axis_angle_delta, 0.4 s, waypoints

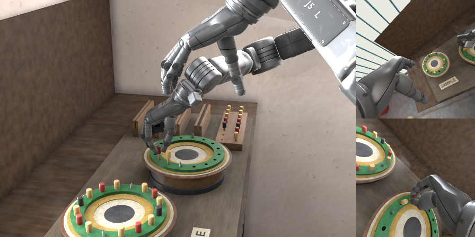R 559 25 123, 3 0 -100, 99 13 3, 6, tips 15 37 124, 24 57 125, 6 59 125, -9 41 61, -21 40 55. L 414 319 394, 0 0 -100, -100 5 0, 96, tips 15 12 123, 21 -106 124, 4 -106 125, -13 -107 122, -28 -104 102. Base. Camera 347 998 620, 15 -91 -39, -99 -16 0

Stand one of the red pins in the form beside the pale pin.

right position: 0.0 0.0 0.8; rotation: -0.76 0.63 0.15 0.1; gripper: 1.1; thumb: 0.0 -0.2 0.0; index: 0.0 0.3 0.0; middle: 0.0 0.4 0.0; ring: 0.0 0.0 0.0; little: 0.0 0.0 0.0
left position: 0.0 0.0 0.0
base: 0.0 0.0 0.0
